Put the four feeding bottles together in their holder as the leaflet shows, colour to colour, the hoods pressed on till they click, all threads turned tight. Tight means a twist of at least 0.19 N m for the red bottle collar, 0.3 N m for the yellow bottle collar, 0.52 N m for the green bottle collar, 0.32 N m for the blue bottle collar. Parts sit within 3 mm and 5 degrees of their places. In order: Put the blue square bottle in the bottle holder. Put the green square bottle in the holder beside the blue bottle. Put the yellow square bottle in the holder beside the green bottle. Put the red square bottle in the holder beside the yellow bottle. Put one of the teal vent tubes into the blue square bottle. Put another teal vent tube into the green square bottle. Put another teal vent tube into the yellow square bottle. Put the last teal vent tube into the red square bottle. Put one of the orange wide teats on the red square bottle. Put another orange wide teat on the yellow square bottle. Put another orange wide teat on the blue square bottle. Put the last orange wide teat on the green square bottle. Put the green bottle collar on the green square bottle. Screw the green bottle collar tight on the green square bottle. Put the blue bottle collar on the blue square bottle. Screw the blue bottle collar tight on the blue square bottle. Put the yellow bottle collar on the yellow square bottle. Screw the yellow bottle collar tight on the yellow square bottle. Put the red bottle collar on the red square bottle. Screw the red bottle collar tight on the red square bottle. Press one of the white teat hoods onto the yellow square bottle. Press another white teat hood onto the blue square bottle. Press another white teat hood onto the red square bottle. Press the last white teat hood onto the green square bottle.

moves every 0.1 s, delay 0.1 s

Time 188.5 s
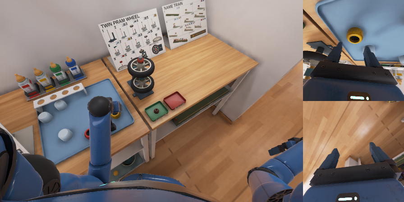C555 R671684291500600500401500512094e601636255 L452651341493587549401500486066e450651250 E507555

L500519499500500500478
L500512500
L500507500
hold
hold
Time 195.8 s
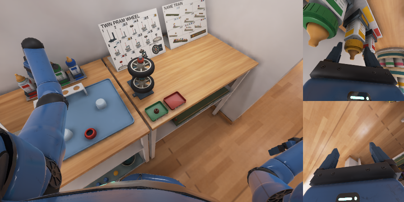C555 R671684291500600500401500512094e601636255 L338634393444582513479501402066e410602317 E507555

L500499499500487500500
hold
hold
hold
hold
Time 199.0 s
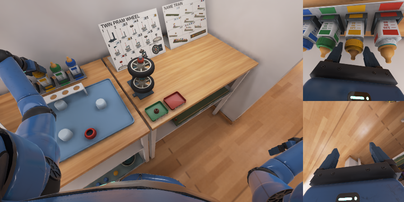C555 R671684291500600500401500512094e601636255 L339634394483582554405501470064e399609304 E507555

L498500498500453501500
L498500498500453501500
L499500498500454500500
L500499498500456500482
L500499498499466501500
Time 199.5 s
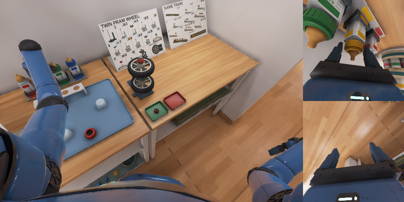C555 R671684291500600500401500512094e601636255 L338635393446582517472501404064e409606314 E507555

L500498499499478501500
L500499499500488500500
hold
hold
hold
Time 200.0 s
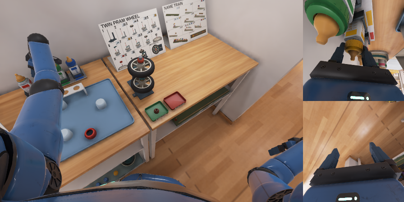C555 R671684291500600500401500512094e601636255 L338635392442582499501500400053e409592322 E507555

hold
L500500501500512500500
L500500501500525500500
L501500501500535499500
L501500502500543499500
L501500502500547500500
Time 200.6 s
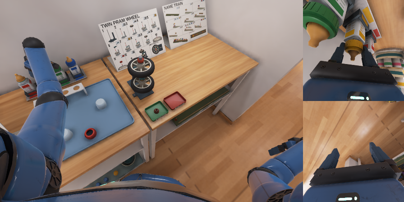C555 R671684291500600500401500512094e601636255 L338635393446582518468500405053e409605315 E507555

L502500502500548500500
L502500502500548500500
L503500501500548500500
L503500501500547500500
L503500500500545499511
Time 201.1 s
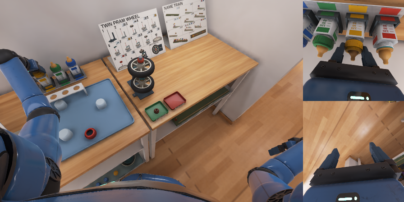C555 R671684291500600500401500512094e601636256 L339635394481582554406500466053e400610304 E507555

L503500500500534499500
L502499500500521500500
L502499500500510500500
L501499500500503500500
hold
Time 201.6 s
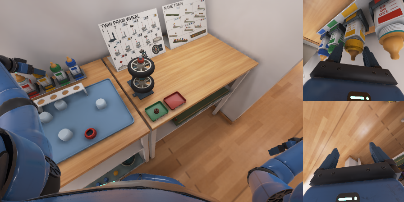C555 R671684291500600500401500512094e601636255 L340635394511582556402500519061e390596305 E507555

hold
L500500499
hold
L500500500
hold
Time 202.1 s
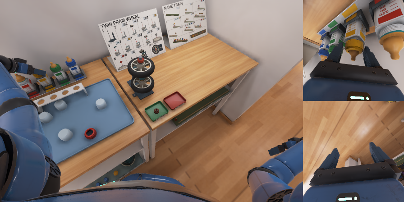C555 R671684291500600500401500512094e601636255 L340635393512582556402500520064e390596305 E507555

hold
L499500500500489500500
L498500500500476500500
L499501500500464500500
L499500500500456500500
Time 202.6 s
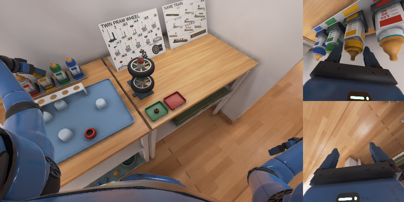C555 R671684291500600500401500512094e601636255 L339635394502582557400500502064e393603304 E507555

L499500500500453500500
L498499499500453500500
L497499499500453500500
L498500498499453500500
L499500498499454501500
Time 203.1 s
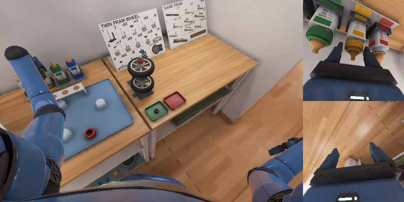C555 R671684291500600500401500512094e601636255 L338635393461582542427501431064e406611308 E507555

L499499498500456501482
L500499498500466501500
L500499499500478500500
L500500499500488500500
L500499499
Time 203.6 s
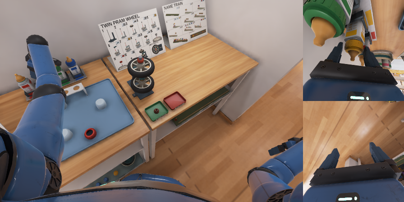C555 R671684291500600499401500512094e601636255 L338635392443582504494501400064e409594321 E507555

hold
hold
hold
L500500500500500499504
hold
hold
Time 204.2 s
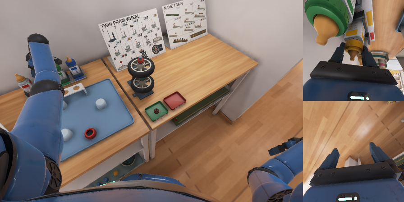C555 R671684291500600500401500512094e601636255 L338635392443582500501501400053e409592322 E507555

L500500501500512500500
L500500501500525500500
L500500501500536500500
L501500502500544500500
L501500502500547500500
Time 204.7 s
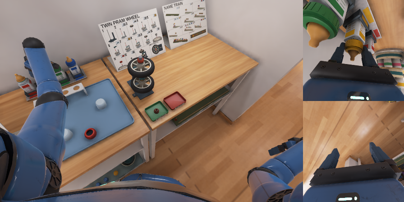C555 R671684291500600500401500512094e601636255 L338635393446582518468500405053e409605315 E507555

L502500502500547500500
L502500502500547500500
L502501501500548500500
L503501501500548500500
L503500501500545500511
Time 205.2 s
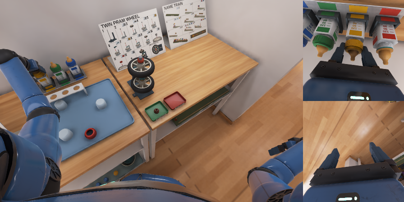C555 R671684291500600500401500512094e601636256 L339635394481582554406501466053e400610304 E507555

L503500500500534500500
L502500500501521500500
L502500500500510500500
L501500500500503500500
hold
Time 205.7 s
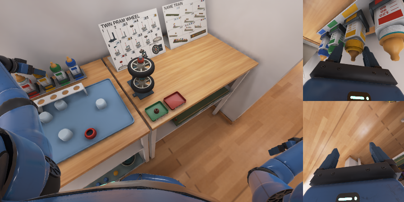C555 R671684291500600500401500512094e601636255 L340635394512582556402501520064e390596305 E507555

hold
hold
hold
hold
hold
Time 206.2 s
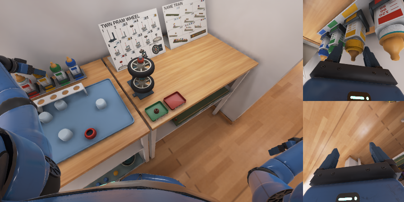C555 R671684291500600500401500512094e601636255 L340635394512582556402501520064e390596305 E507555

L499500500500489501500
L499500500500476500500
L499500500500464500500
L498499500500456500500
L498500500500453500500
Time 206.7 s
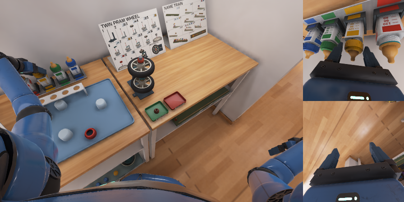C555 R671684291500600500401500512094e601636256 L339635394488582556402501478064e396607304 E507555

L498500500500453500500
L498500499500453500500
L498500498499453500500
L499499498499454501500
L500499498500456501482
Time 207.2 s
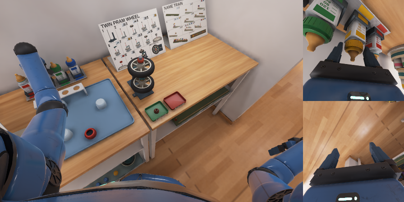C555 R671684291500600500401500512094e601636255 L338635393449582526456501410064e408609311 E507555

L500499498500466500500
L500499499500478500500
L500499499500488500500
L500500499
hold
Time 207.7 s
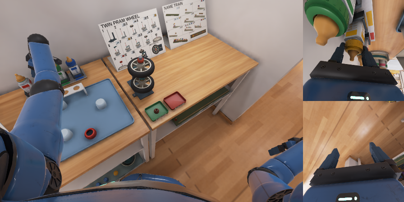C555 R671684291500600500401500512094e601636255 L338635392443582500501501400053e409592322 E507555

hold
hold
hold
L500500501499512500500
L500500501499525500500
L501500501500535499500
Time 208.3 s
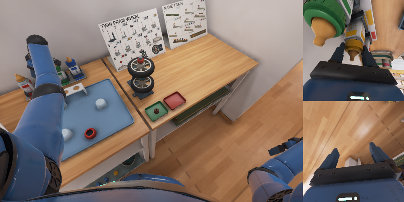C555 R671684291500600500401500512094e601636255 L338635393443582504494500400053e409595320 E507555

L501501501500543499500
L501501502500547500500
L502500502500548500500
L502500502499548500500
L502501501500548500500
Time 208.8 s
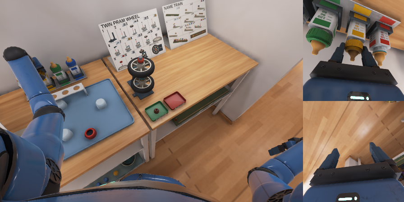C555 R671684291500600500401500512094e601636256 L338635394463582544424501435053e405612307 E507555

L503501501500547501500
L503500501500545501511
L502500500500534500500
L502500500500521500500
L502500500500510501500
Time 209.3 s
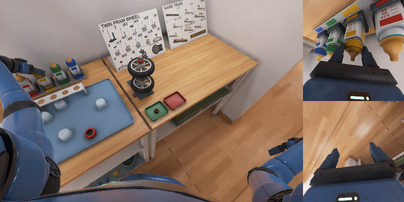C555 R671684291500600500401500512094e601636256 L340635394507582557401501511053e392599305 E507555

hold
L499499499500500500500
hold
L499499500
hold
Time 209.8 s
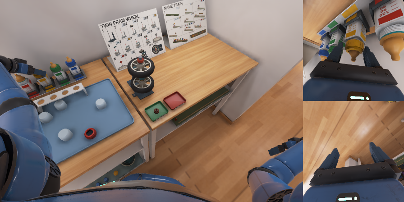C555 R671684291500600500401500512094e601636255 L340635394512582556402501520064e390596305 E507555

hold
hold
L499500500500489500500
L498500500500476500500
L499501500500464500500
L499500500500456500500
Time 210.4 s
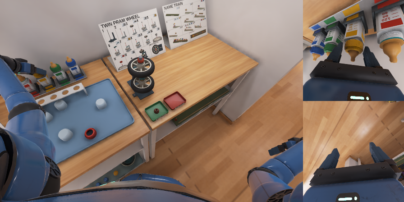C555 R671684291500600500401500512094e601636255 L339635394498582557400501495064e393603304 E507555

L499500500500453500500
L498499500500453501500
L497500499500453501500
L498501498500453500500
L499500498500454500500
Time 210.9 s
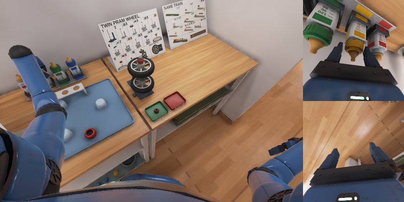C555 R671684291500600500401500512094e601636255 L338635393457582538434501425064e407612308 E507555

L499499498499456500482
L500498498499466500500
L500498498500478501500
L500500499500488500500
hold
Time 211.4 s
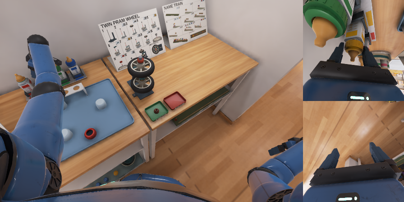C555 R671684291500600500401500512094e601636255 L338635392442582501500500400053e409594321 E507555

hold
hold
L500499499500500500493
L500499499500500500504
hold
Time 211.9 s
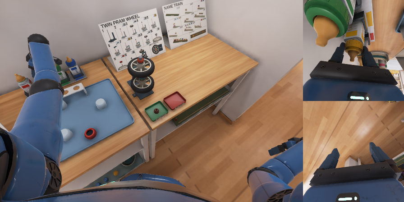C555 R671684291500600500401500512094e601636255 L338635392443582499501500400053e409592322 E507555

hold
L500500501500512500500
L500500502500525500500
L500500501500536500500
L501500502500544500500
L501500502500546500500
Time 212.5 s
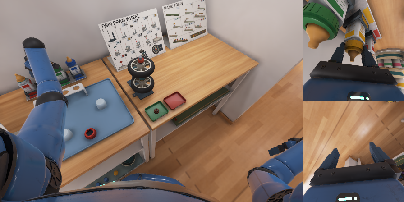C555 R671684291500600500401500512094e601636255 L338635393446582518468500405053e409605315 E507555

L502500502500547500500
L502500502500548500500
L503500501500548500500
L503500501500547500500
L503500501500545500512
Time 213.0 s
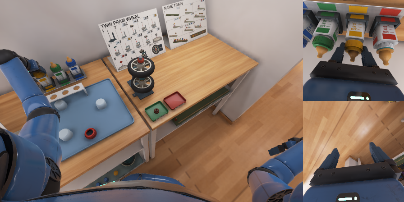C555 R671684291500600500401500512094e601636256 L339635394476582552409500458053e400610304 E507555

L502500500500535500500
L502500500500521500500
L502500500500510500500
hold
hold
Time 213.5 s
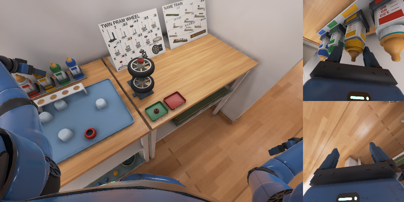C555 R671684291500600500401500512094e601636255 L340636394512582556402501520065e390596305 E507555

L499499499
hold
hold
hold
L499500501500488500500
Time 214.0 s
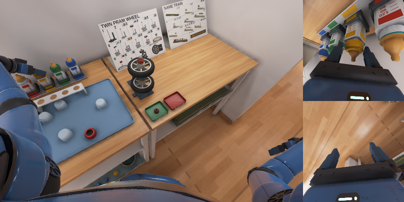C555 R671684291500600500401500512094e601636255 L340636394512582556402501520065e390596305 E507555

L499500501500476500500
L499500500500470500500
L498499500500466500500
L499500500500464500500
L499501499500464500500
